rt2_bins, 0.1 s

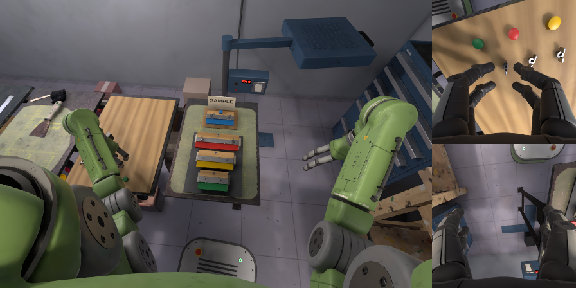R 433 -310 204, 0 0 -100, 0 100 0, 126, tips 18 -74 147, 18 74 147, -18 74 147, -18 -74 147. L 392 480 65, 0 -1 -100, 19 98 -1, 30, tips 19 23 147, 18 -23 147, -18 -23 147, -18 23 147. Base. Camera 100 13 783, 52 9 -85, 17 -99 0

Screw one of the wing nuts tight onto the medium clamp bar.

0 128 128 128 128 128 128 0 128 128 128 128 128 128 128 128 128 128 128 128 127 129 128 128 128 128 195 128 128 128 128 128 128 128 128 128 128 128 128 128 128 128
